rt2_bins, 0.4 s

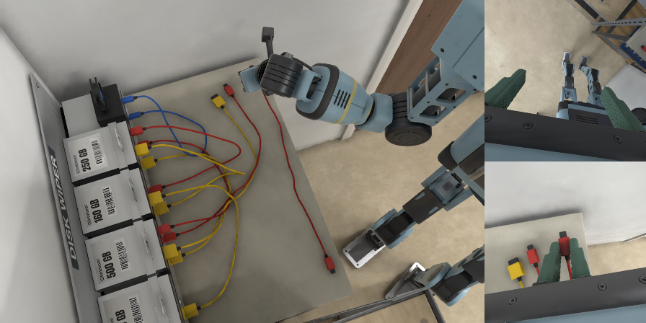R 182 -598 56, -19 -55 -81, -95 32 0, 15. L 293 199 385, 0 0 -100, 0 -100 0, 110. Camera 599 -167 1030, -23 -27 -93, -75 66 0

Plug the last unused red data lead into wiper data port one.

0 158 148 185 128 128 196 255 128 128 128 128 128 128 0
